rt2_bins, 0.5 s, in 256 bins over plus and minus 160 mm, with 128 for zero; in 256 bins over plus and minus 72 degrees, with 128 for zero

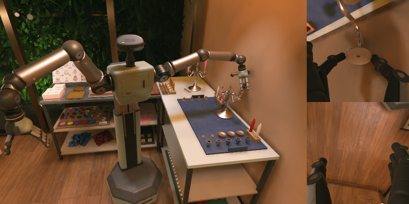R 439 -630 361, 0 0 -100, 0 100 0, 126, tips 0 -75 145, 23 74 147, 0 74 147, -23 74 147. L 302 935 294, 27 19 -94, -66 75 -3, 50, tips 0 35 145, 23 -91 138, 0 -32 147, -23 -91 138. Base. Camera 1221 -414 914, -78 40 -48, 45 89 1

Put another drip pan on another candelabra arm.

0 128 128 128 128 128 128 0 128 128 128 128 128 128 128 128 128 128 128 128 128 129 112 126 128 128 184 128 128 128 128 128 128 128 128 128 128 128 128 128 128 128
